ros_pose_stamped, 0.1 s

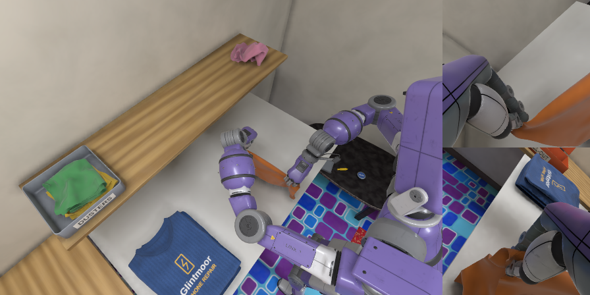R 346 -68 926, 7 -2 -100, 4 100 -1, 0, tips 15 42 124, 22 50 126, 4 48 126, -13 47 122. L 590 -56 985, 14 -9 -99, 0 100 -9, 0, tips 11 -44 122, 21 -45 124, 2 -52 128, -12 -47 122. Base. Camera 305 451 1826, 36 -42 -83, -76 -65 0
right_pose: {position: {x: 0.3456, y: -0.0681, z: 0.9256}, orientation: {x: 0.021, y: 0.999, z: -0.008, w: 0.036}}
right_gripper: {position: 0.0000}
right_thumb: {thumb_x: 0.0148, thumb_y: 0.0415, thumb_z: 0.1242}
right_index: {index_x: 0.0216, index_y: 0.0505, index_z: 0.1257}
right_middle: {middle_x: 0.0040, middle_y: 0.0483, middle_z: 0.1260}
right_ring: {ring_x: -0.0126, ring_y: 0.0472, ring_z: 0.1219}
left_pose: {position: {x: 0.5898, y: -0.0562, z: 0.9854}, orientation: {x: -0.001, y: 0.997, z: -0.044, w: 0.068}}
left_gripper: {position: 0.0000}
left_thumb: {thumb_x: 0.0110, thumb_y: -0.0444, thumb_z: 0.1222}
left_index: {index_x: 0.0213, index_y: -0.0452, index_z: 0.1239}
left_middle: {middle_x: 0.0023, middle_y: -0.0524, middle_z: 0.1281}
left_ring: {ring_x: -0.0124, ring_y: -0.0470, ring_z: 0.1219}
base: {forward: 0.0000, left: 0.0000, turn_left: 0.000}

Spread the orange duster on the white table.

right_pose: {position: {x: 0.3446, y: -0.0492, z: 0.9076}, orientation: {x: 0.021, y: 0.999, z: -0.012, w: 0.036}}
right_gripper: {position: 0.0006}
right_thumb: {thumb_x: 0.0218, thumb_y: 0.0833, thumb_z: 0.0983}
right_index: {index_x: 0.0174, index_y: 0.0236, index_z: 0.1107}
right_middle: {middle_x: 0.0052, middle_y: 0.0338, middle_z: 0.1170}
right_ring: {ring_x: -0.0125, ring_y: 0.0476, ring_z: 0.1218}
left_pose: {position: {x: 0.5899, y: -0.0352, z: 0.9674}, orientation: {x: 0.000, y: 0.997, z: -0.044, w: 0.068}}
left_gripper: {position: 0.0005}
left_thumb: {thumb_x: 0.0211, thumb_y: -0.0798, thumb_z: 0.0993}
left_index: {index_x: 0.0175, index_y: -0.0218, index_z: 0.1102}
left_middle: {middle_x: 0.0053, middle_y: -0.0350, middle_z: 0.1174}
left_ring: {ring_x: -0.0124, ring_y: -0.0476, ring_z: 0.1219}
base: {forward: 0.0001, left: -0.0001, turn_left: 0.000}
